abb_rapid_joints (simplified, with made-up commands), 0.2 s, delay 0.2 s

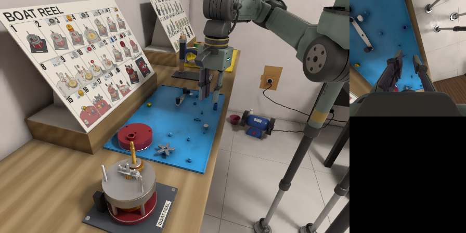R joints 84 97 -72 141 -71 96 4, 511 -64 94, 0 0 -100, -81 58 0, 26. Torso joints 618. Camera 586 512 387, 5 -84 -55, -100 -6 1
MoveAbsJ [84.4,97.1,-71.6,140.6,-71.3,95.7,3.9], v10, fine, tool0;
g_MoveTo 26.0;
Set_torso [617.9];

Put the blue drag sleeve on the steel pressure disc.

MoveAbsJ [98.1,91.6,-76.5,144.2,-78.2,96.7,-7.4], v300, fine, tool0;
